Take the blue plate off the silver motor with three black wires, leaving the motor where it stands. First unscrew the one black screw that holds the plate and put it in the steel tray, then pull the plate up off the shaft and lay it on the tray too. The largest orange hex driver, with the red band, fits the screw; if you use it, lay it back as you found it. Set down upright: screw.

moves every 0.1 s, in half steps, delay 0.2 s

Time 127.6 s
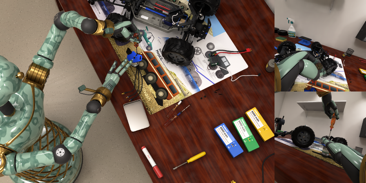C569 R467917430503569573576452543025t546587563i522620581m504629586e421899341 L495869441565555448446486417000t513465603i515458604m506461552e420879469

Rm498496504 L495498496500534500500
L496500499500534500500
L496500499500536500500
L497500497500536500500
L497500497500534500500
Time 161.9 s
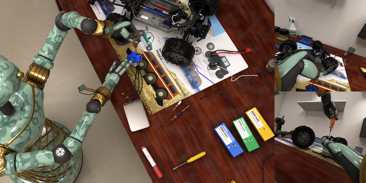C569 R467917431502569573576452543025t546587563i522620581m504629586e421899341 L493870441565556448447484417000t513465603i515458604m506461552e421880468

L496500499500538500500t503480490i503514493
L497500497500536500500t503479490i503515493
L497500497500536500500t503476488i503518491
L496500499501538498500t504473485i505521488
L498500499501538498500t504472484i504522486
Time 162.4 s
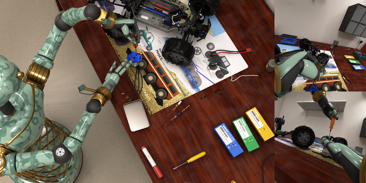C569 R467916431502569573576452543025t546587563i522620581m504629586e421899341 L493870440542556429421484441000t513465603i514458604m506461552e420883470

Rm497497502 L499500498500536500500t503478489i503516491
L497500497500536500500t503480491i502513494
L497500497500536500500
Rm498496503 L497500497502536501500t503478490i503515493
L496500499502538501500t503480491i502514493
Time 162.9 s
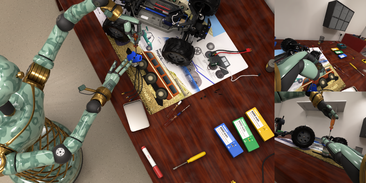C569 R467917431502569573576452543024t546587563i522620581m504628585e421899341 L492870440514555418405484473000t513465603i515458604m506461552e422881468

Rm498497503 L496500499500534500500t503479490i503516492
L495500496501520498500t504476487i504519490
Lt504473485i505521488
Rm497497504 Lt503475486i504520489
Lt503480491i503514493
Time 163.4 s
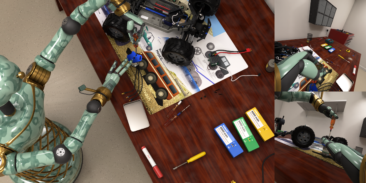C569 R467917431502569572576452543024t546587563i522620581m504628585e421899341 L491870440492556417401485499000t513465603i514458604m506461552e428873460

hold
Rm497497504
hold
Rm497498503
hold
Rm497498502 L497502497
hold
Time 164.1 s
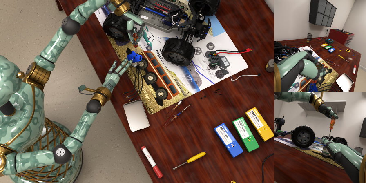C569 R467916430502569572576452543024t546587563i522620581m504629586e421899341 L491869440492556417401485499000t513465603i514458604m506461552e428873460

Rm498496504
Rm498497502 L494502498
Rm498498502 L494506498
L496506499500492500500
L498508499499476502500t502477488i503517491
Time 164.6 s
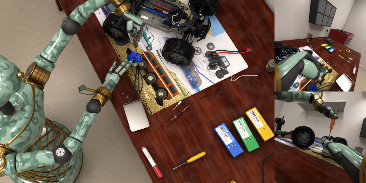C569 R467916431502569573576452543024t546587563i522620581m503628586e421899341 L491870440492556417401485499000t513465603i514458604m506461552e428874460

R496502499 L499508498499466502500t503474486i504520489
R496502499 L499506498500462500500t504472484i505522487
R496502499 L501506498500462500500
L501506498498462501500
L498506499498462501500
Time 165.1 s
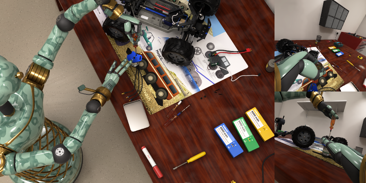C569 R467917431502569572576452543025t546587563i522620581m503629585e421899341 L491870440514556419405485473000t513465603i515458604m506461552e422879467

L498506499500462500500t503472484
L501506498500462500500
L501506498498462501500
Rm499497504 L500506500498462501500e502508501
L500506500499462502500
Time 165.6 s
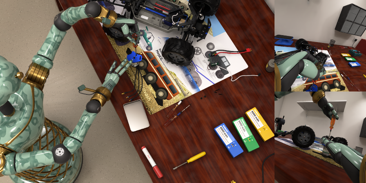C569 R467917431502569572576452543025t546587563i522620581m503629585e421899341 L492870440542556429420485442000t513465603i515458604m506461551e419883470

Rm499497503 L501506498499462502500
Rm499494506 L501506498498462499500
L498506499498462499500
Rm498497503 L498506499500462500500
L501506498500462500500
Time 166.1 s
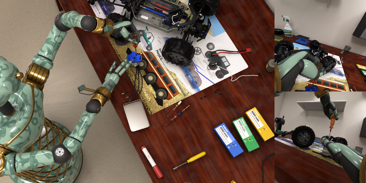C569 R467917430502569573576452543025t546587563i522620581m504629586e421899341 L493870441565556448446485417000t513465603i515458604m506461551e420882469

L500506500498462501500
L500506500498462501500
L501506498500462500500
L501506498500462500500
L500506500500462500500
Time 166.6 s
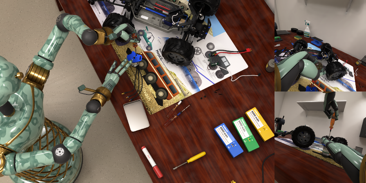C569 R467917431502569572576452543025t546587563i522620581m504629585e421899341 L494870442579556474479485404000t513465603i515458604m506461551e423875465

L498506499500462500500
Rm499496503 L500506500498462499500
L500506500498462499500
L500506500499462502500e515474461
Rm498498503 L500508500499462502500e508466457
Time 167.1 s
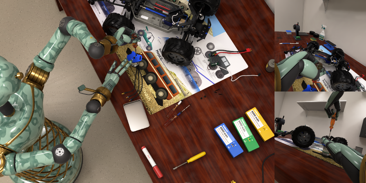C569 R467917431502569572576452543025t546587563i522620581m504629585e421899341 L494870443583556503514484402000t513465603i515458604m506461551e428867456

Rm498497504 L500506500500462500500e505466452
Rm498498503 L499506502500462500500
Rm498496505 L499508502500462500500
L500506500501470498500
hold
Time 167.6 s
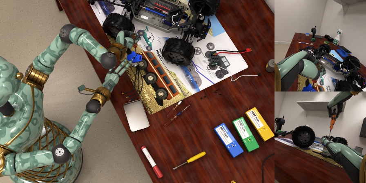C569 R467917430502569572576452543025t546587563i522620581m504629585e421899342 L493870444576556532548485413000t513465603i515458604m506461551e431859444

hold
Rm498497503
hold
hold
hold
L500504500e496494493
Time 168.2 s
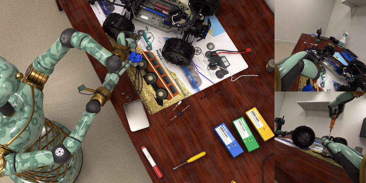C569 R467917430502569573576452543025t546587563i522620581m504629586e421899342 L493870445573555539556485418000t513465603i515458604m506461551e432857438

L500502500500502500500e491490493
R496500499 L501500498500516500500e484492514
Rm498496504 L499500498500530500500
L496500499500536500500
Rm498497503 L496500499500538500500
